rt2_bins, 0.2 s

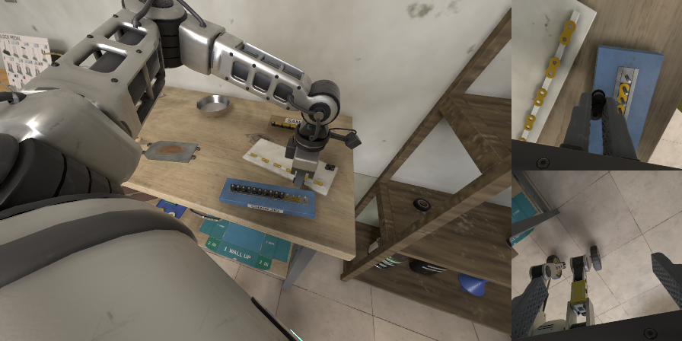R 372 -279 235, 0 0 -100, 0 -100 0, 110. L 405 148 67, 0 0 -100, -93 -36 -1, 13. Base. Head 39 48. Camera 102 49 428, 53 42 -74, 62 -78 0

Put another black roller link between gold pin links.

0 128 128 128 128 128 128 0 109 127 125 128 126 142 255 128 128 128 128 128
